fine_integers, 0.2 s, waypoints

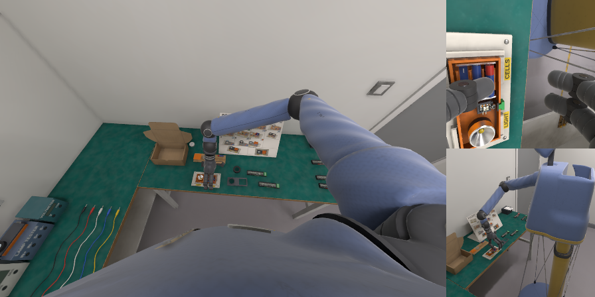R 484 41 54, -47 8 -88, -87 15 48, 60, tips 0 -42 169, 15 40 170, -15 40 170. Base. Head -5 55. Camera 129 -11 934, 57 -5 -82, -9 -100 0
48358,4130,5395,17810,-21226,-5326,6019,0,-4236,16880,1517,4032,16981,-1517,4035,16993,0,0,0,-866,9601

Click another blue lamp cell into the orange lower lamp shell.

47837,4204,4909,17792,-21019,-5475,6219,0,-4407,17110,1517,4063,16987,-1517,4065,16999,4,0,-3,-871,9598
